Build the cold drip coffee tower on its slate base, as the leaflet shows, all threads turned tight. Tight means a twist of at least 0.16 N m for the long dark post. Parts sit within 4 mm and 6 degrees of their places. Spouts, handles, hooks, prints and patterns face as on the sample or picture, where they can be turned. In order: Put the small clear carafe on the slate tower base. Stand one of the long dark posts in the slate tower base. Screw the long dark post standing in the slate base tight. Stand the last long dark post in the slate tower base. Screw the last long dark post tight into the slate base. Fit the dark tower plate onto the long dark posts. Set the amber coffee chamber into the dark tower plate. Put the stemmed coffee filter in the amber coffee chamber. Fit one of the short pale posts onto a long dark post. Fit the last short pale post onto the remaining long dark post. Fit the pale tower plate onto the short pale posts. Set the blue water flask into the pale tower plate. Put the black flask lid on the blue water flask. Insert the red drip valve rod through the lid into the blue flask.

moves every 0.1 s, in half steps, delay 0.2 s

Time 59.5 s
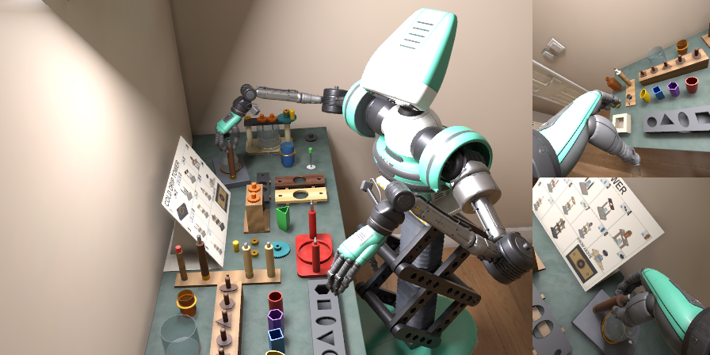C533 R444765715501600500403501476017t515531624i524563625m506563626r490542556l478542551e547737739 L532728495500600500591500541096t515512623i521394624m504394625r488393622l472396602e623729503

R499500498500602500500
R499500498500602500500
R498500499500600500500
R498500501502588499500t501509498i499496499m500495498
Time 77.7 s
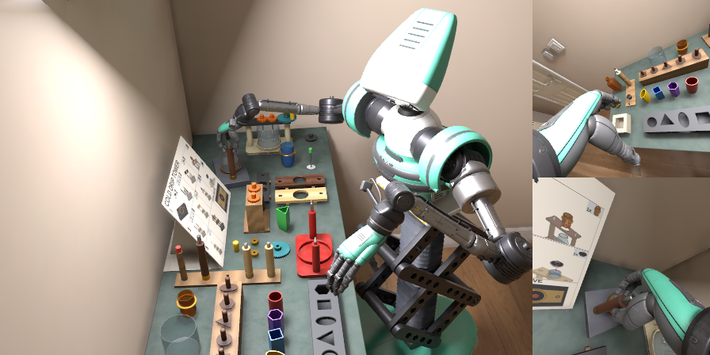C533 R444766714500600500412500547030t514525624i524568625m504571625r490542557l478541552e541743733 L532728495500600500591500541096t515512623i521394624m504394625r488393622l472396602e623729503

R501480502500502500500r500500504l500500502
R501460502r500500502l501500502
R501444502502502499500r500500502
R499440498r500500502l501500502
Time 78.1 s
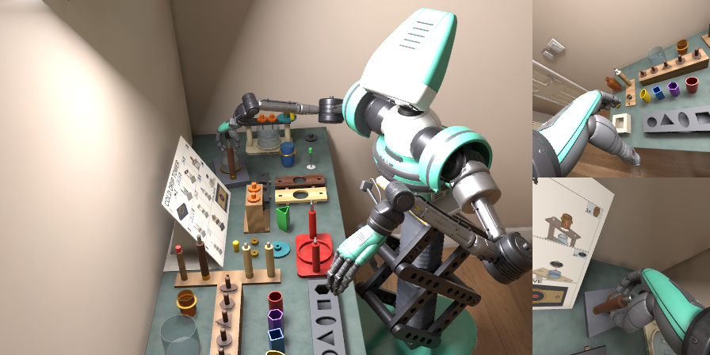C533 R444764714500600500412500548037t515520624i524572625m506573625r490541563l478540556e541743733 L532728495500600500591500541096t515512623i521394624m504394625r488393622l472396602e623729503

R498454488500496500500r500500502
R494476473499490498500t500498500i500502500m500502500
R487490445500480500500r500499501l500499501
R481494418500474500500e473462502
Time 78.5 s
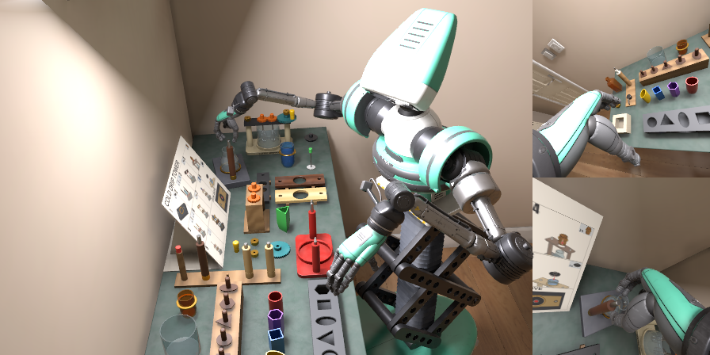C533 R444753712500600500411500547037t515520624i524572625m506573625r490541566l479540559e536737734 L532728495500600500591500541096t515512623i521394624m504394625r488393622l472396602e623729503

R482498399498472501500l500500501e466450500
R482498395498472501500e462454493
R487500395498474501500e458486477
R489498397498476501500
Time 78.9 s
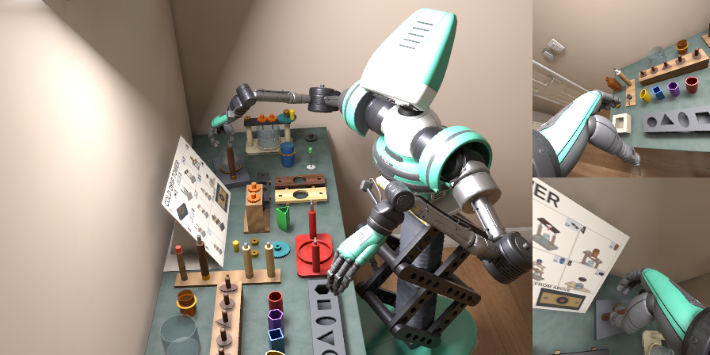C533 R440752694501600501404500529041t515519624i524574625m506575625r490540566l479539560e529727734 L532728495500600500591500541096t515512623i521394624m504394625r488393622l472396602e623729503

R492498392498480501500
R491496390498484501500
R493496389498486501500
R496494390500488500500
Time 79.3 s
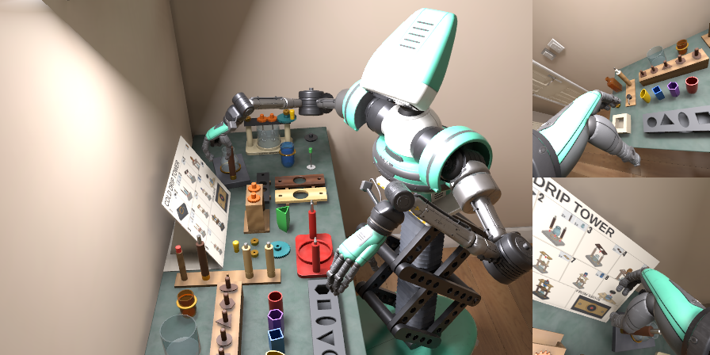C533 R438751672501600501401500513041t515519624i524574625m506575625r490540566l479539560e518734722 L532728495500600500591500541096t515512623i521394624m504394625r488393622l472396602e623729503

R496494392500492500500
R496494392499496502500
R495496395499496502500
R493496395
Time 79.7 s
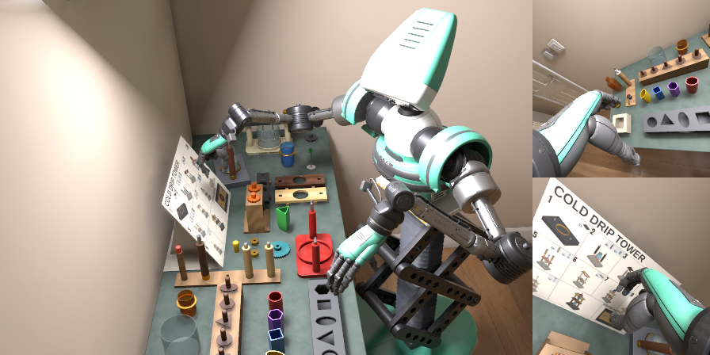C533 R436750648501600501400501506041t515519624i524574625m506575625r490540566l479539560e508739705 L532728495500600500591500541096t515512623i521394624m504394625r488393622l472396602e623729503

R493496394
R493498394
R491498394
R489498395
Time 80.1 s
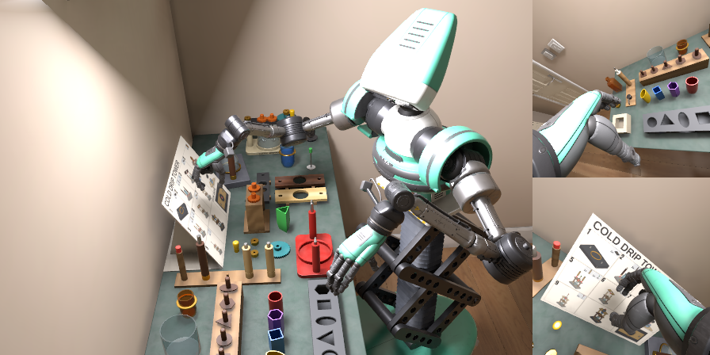C533 R435749625500600500400500504041t515519624i524574625m506575625r490540566l479539560e501739685 L532728495500600500591500541096t515512623i521394624m504394625r488393622l472396602e623729503

R488500393e488474412
R489502395
R487502397
R487504402
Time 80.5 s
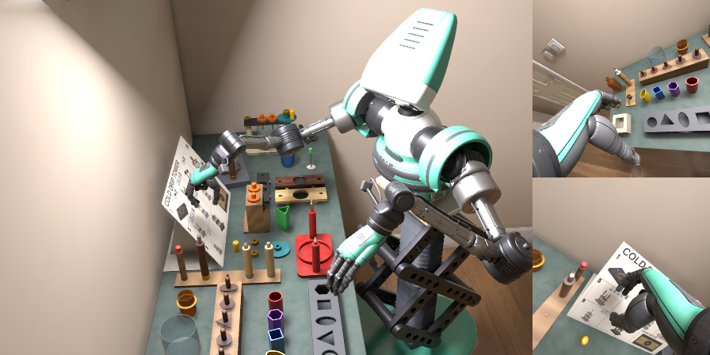C533 R432750602500600501400500504041t515519624i524574625m506575625r490540566l479539560e498734665 L532728495500600500591500541096t515512623i521394624m504394625r488393622l472396602e623729503

R489506422
R492510446
R494508473
R498502492
